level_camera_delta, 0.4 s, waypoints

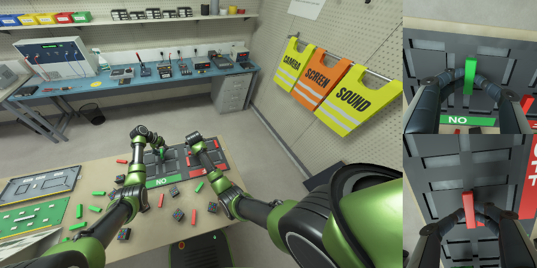R -56 788 507, 0 100 0, 25 0 -97, 13, tips 0 -16 145, 12 14 146, -12 15 146. L -274 787 499, 0 100 0, 97 0 25, 13, tips 0 15 145, 12 -16 146, -12 -16 146. Base. Camera 1626, 0 76 65, 100 0 0

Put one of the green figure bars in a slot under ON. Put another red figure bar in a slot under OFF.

R499506499500500500487t500510496i500490496m500491497 L499507500500500501487t500489496i500508497m500508497 B500500500
